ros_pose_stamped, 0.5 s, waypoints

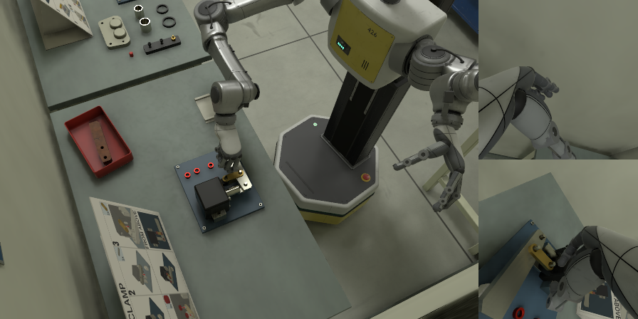R 673 33 110, 34 -7 -94, 20 98 0, 17, tips 16 27 122, 17 74 123, 7 47 80, -11 44 71. L 447 480 441, 89 2 -45, 10 -98 15, 104, tips 9 10 133, 25 -112 135, 6 -113 135, -11 -113 131. Base. Camera 1030 559 1282, -30 -38 -87, -81 59 3
right_pose: {position: {x: 0.6730, y: 0.0330, z: 0.1105}, orientation: {x: 0.100, y: 0.980, z: -0.016, w: 0.174}}
right_gripper: {position: 0.0167}
right_thumb: {thumb_x: 0.0159, thumb_y: 0.0275, thumb_z: 0.1224}
right_index: {index_x: 0.0174, index_y: 0.0739, index_z: 0.1234}
right_middle: {middle_x: 0.0068, middle_y: 0.0468, middle_z: 0.0801}
right_ring: {ring_x: -0.0110, ring_y: 0.0438, ring_z: 0.0708}
left_pose: {position: {x: 0.4473, y: 0.4798, z: 0.4413}, orientation: {x: 0.847, y: 0.082, z: 0.523, w: 0.041}}
left_gripper: {position: 0.1037}
left_thumb: {thumb_x: 0.0088, thumb_y: 0.0099, thumb_z: 0.1331}
left_index: {index_x: 0.0249, index_y: -0.1125, index_z: 0.1348}
left_middle: {middle_x: 0.0065, middle_y: -0.1125, middle_z: 0.1353}
left_ring: {ring_x: -0.0114, ring_y: -0.1132, ring_z: 0.1313}
base: {forward: 0.0000, left: 0.0000, turn_left: 0.000}

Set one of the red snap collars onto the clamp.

right_pose: {position: {x: 0.6873, y: -0.0259, z: 0.0622}, orientation: {x: 0.096, y: 0.979, z: -0.016, w: 0.179}}
right_gripper: {position: 0.0164}
right_thumb: {thumb_x: 0.0161, thumb_y: 0.0271, thumb_z: 0.1226}
right_index: {index_x: 0.0174, index_y: 0.0741, index_z: 0.1235}
right_middle: {middle_x: 0.0068, middle_y: 0.0473, middle_z: 0.0799}
right_ring: {ring_x: -0.0110, ring_y: 0.0437, ring_z: 0.0706}
left_pose: {position: {x: 0.4477, y: 0.4790, z: 0.4415}, orientation: {x: 0.848, y: 0.082, z: 0.522, w: 0.040}}
